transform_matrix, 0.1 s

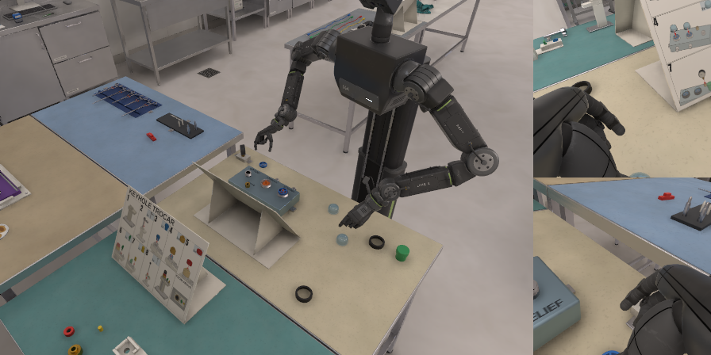R 308 -361 103, 39 35 -85, 62 -78 -4, 36, tips 13 6 105, 12 73 106, 5 37 62, -8 34 55, -18 33 50. L 340 209 116, 7 -46 -88, -99 -17 0, 32, tips 12 -9 105, 12 -69 105, 6 -37 62, -8 -34 55, -18 -33 50. Base. Camera 1136 841 1154, -44 -63 -64, -81 59 -2
right matrix: 0.679 0.621 0.392 0.308 0.514 -0.783 0.350 -0.361 0.525 -0.036 -0.851 0.103; gripper: 0.036; thumb: 0.013 0.006 0.105; index: 0.012 0.073 0.106; middle: 0.005 0.037 0.062; ring: -0.008 0.034 0.055; little: -0.018 0.033 0.050
left matrix: 0.148 -0.986 0.074 0.340 -0.870 -0.165 -0.464 0.209 0.470 0.004 -0.883 0.116; gripper: 0.032; thumb: 0.012 -0.009 0.105; index: 0.012 -0.069 0.105; middle: 0.006 -0.037 0.062; ring: -0.008 -0.034 0.055; little: -0.018 -0.033 0.050
base: 0.000 0.000 0.000

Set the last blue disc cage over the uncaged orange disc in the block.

right matrix: 0.750 0.549 0.369 0.283 0.495 -0.836 0.238 -0.380 0.439 0.004 -0.899 0.065; thumb: 0.013 0.005 0.105; index: 0.013 0.073 0.105; middle: 0.006 0.037 0.063; ring: -0.009 0.034 0.055; little: -0.017 0.033 0.050
left matrix: 0.148 -0.986 0.074 0.340 -0.870 -0.165 -0.464 0.209 0.470 0.005 -0.883 0.116
